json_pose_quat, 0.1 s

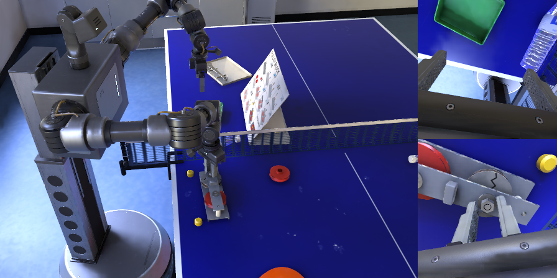R 497 -27 81, 0 0 -100, -75 66 0, 27. L 401 378 236, -1 0 -100, 27 -96 0, 110. Camera 641 -1153 1160, -10 77 -63, 99 12 -1
{"right": {"position": [0.497, -0.027, 0.081], "rotation": [0.001, -0.411, 0.912, -0.002], "gripper": 0.027}, "left": {"position": [0.401, 0.378, 0.236], "rotation": [0.000, 0.990, 0.138, -0.003], "gripper": 0.110}}

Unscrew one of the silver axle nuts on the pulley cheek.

{"right": {"position": [0.497, -0.027, 0.082], "rotation": [0.000, -0.303, 0.953, -0.002]}}
